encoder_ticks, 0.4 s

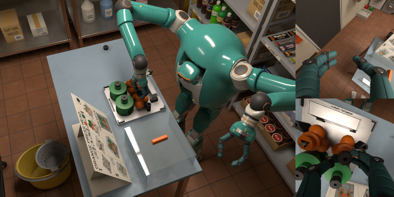R joints 115 54 -102 115 -73 67 160, 383 -104 119, -1 -1 -100, -13 99 -1, 27, tips 0 -23 146, 12 20 146, -12 23 146. L joints 76 120 -45 112 -86 71 -50, 424 503 380, 65 20 -74, 31 -95 1, 39, tips 0 29 146, 12 -27 147, -12 -27 147. Torso joints 484. Base. Camera 984 696 1376, -39 -47 -79, -80 60 3
3361,2662,882,3357,1215,2807,3863,27,0,-23,146,12,20,146,-12,23,146,2913,3412,1535,3322,1075,2858,1484,39,0,29,146,12,-27,147,-12,-27,147,484,0,0,2048

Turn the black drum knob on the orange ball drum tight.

3349,2664,899,3357,1206,2819,3731,38,0,-29,145,12,27,146,-12,28,146,2913,3412,1535,3322,1075,2858,1484,40,0,29,146,12,-28,147,-12,-28,147,484,0,0,2048
